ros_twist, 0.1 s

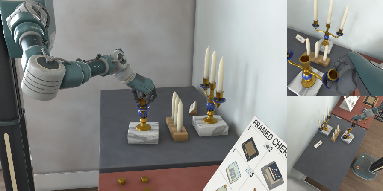R 460 -135 216, 3 38 -92, 100 -3 2, 25, tips 16 25 124, 24 66 125, 7 64 126, -10 43 56, -22 42 51. Base. Camera 341 -1331 671, 9 93 -34, 99 -10 -1

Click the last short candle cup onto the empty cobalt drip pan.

twist: {linear: {x: 0.001, y: -0.003, z: 0.048}, angular: {x: -0.10, y: 0.04, z: 0.00}}
gripper: {position: 0.027}
thumb: {thumb_x: 0.000, thumb_y: 0.000, thumb_z: 0.000}
index: {index_x: 0.001, index_y: 0.014, index_z: -0.001}
middle: {middle_x: 0.001, middle_y: 0.014, middle_z: 0.001}
ring: {ring_x: 0.000, ring_y: 0.000, ring_z: 0.000}
little: {little_x: 0.000, little_y: 0.000, little_z: 0.000}
cmd_vel: {linear: {x: 0.000, y: 0.000}, angular: {z: 0.00}}
